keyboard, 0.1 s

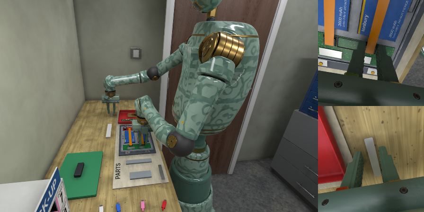R -296 514 1035, 0 100 0, -98 0 -19, 26. L -49 516 709, 0 100 0, 98 0 20, 19. Base. Camera 549, 3 40 92, 100 -6 0

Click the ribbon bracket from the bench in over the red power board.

L> r5
